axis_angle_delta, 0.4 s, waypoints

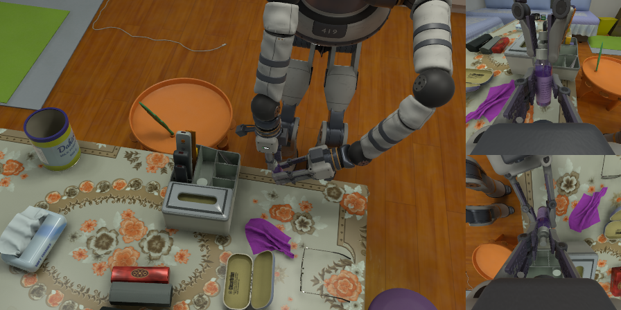R 406 -101 616, -8 12 -99, 100 -4 -9, 20. L 400 -76 558, 20 -91 -36, -98 -21 0, 28. Camera 1193 -57 1654, -60 -12 -79, -19 98 0

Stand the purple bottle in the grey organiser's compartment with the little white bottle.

right position: 0.0 0.0 0.0; rotation: -0.74 -0.38 0.56 0.4; gripper: 0.0
left position: 0.0 0.0 0.0; rotation: -0.13 -0.70 0.70 0.1; gripper: 6.8
